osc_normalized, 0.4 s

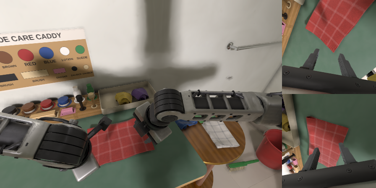R 417 -70 874, 37 21 -90, -78 -47 -43, 54. L 362 109 874, 42 10 -90, -78 -46 -41, 54. Base. Head -10 37. Camera 126 -15 1266, 79 -14 -60, -17 -99 0

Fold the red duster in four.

[0.097, 0.156, 0.027, -0.147, 0.027, 0.236, 0.02, 0.004, -0.013, 0.026, -0.013, 0.088, 0.305, 0.02, 0.000, 0.000, 0.000, 0.000, 0.000]
